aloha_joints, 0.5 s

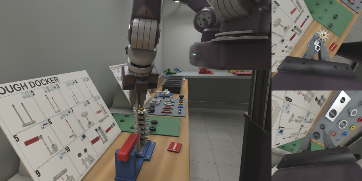R joints 28 35 24 107 -1 13 -153, 366 -350 168, 1 -1 -100, -80 -60 0, 41. L joints 23 7 66 99 74 34 14, 334 174 182, 17 -51 -85, -95 -31 -1, 18. Torso joints 882. Base. Camera 246 719 326, 16 -97 -19, -99 -16 -2
[0.397, 0.126, 1.155, 1.720, 1.290, 0.589, 0.237, 0.19, 0.483, 0.608, 0.427, 1.870, -0.016, 0.225, -2.678, 0.43, 0.882, 0.000, 0.000, 0.000]

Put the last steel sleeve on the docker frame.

[0.398, 0.175, 1.204, 1.650, 1.330, 0.580, 0.188, 0.10, 0.483, 0.609, 0.427, 1.870, -0.016, 0.226, -2.678, 0.43, 0.882, 0.000, 0.000, 0.000]
